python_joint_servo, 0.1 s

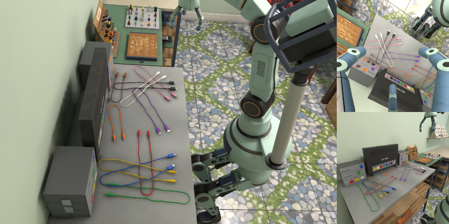R joints 40 -5 74 1 97 -129, 302 -235 447, 1 -13 -99, 0 99 -13, 113, tips 0 -66 147, 55 32 147, -55 32 147. Torso joints 171. Base. Camera 481 932 1123, -9 -68 -73, -100 4 9
arm.servo_j([0.695, -0.089, 1.295, 0.022, 1.698, -2.244])
arm.gripper.move(0.113)
arm.move_thumb(0.000, -0.066, 0.147)
arm.move_index(0.055, 0.032, 0.147)
arm.move_middle(-0.055, 0.032, 0.147)
torso.move(0.171)
base.move(0.000, 0.000, 0.000)

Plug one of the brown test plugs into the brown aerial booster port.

arm.servo_j([0.639, -0.059, 1.323, -0.025, 1.629, -2.201])
arm.gripper.move(0.096)
arm.move_thumb(0.000, -0.060, 0.147)
arm.move_index(0.045, 0.026, 0.147)
arm.move_middle(-0.045, 0.026, 0.147)
